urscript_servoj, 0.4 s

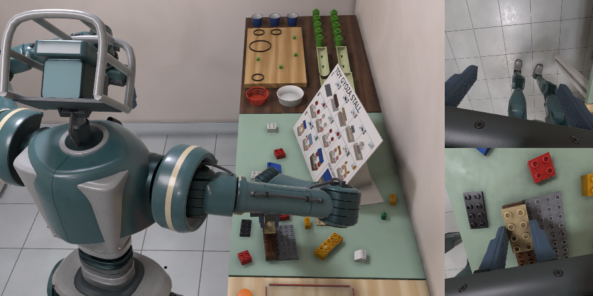R joints 62 67 -100 116 -125 56 37, 362 -287 62, 16 5 -99, 39 -92 1, 31. L joints 101 51 -89 109 100 -97 59, 428 213 353, 0 0 -100, 0 -100 0, 110. Torso joints 505. Base. Camera -623 -616 1257, 69 32 -65, 38 -92 -6
servoj([1.0742, 1.1761, -1.7531, 2.0223, -2.1887, 0.9720, 0.6434]) # right
rq_move(184) # right
servoj([1.7629, 0.8884, -1.5477, 1.9004, 1.7433, -1.6933, 1.0234]) # left
rq_move(0) # left
set_torso([0.505])
set_base([0.000, 0.000, 0.0000])

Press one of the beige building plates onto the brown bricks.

servoj([1.0592, 1.1590, -1.7552, 2.0107, -2.2076, 0.9642, 0.6579]) # right
rq_move(255) # right
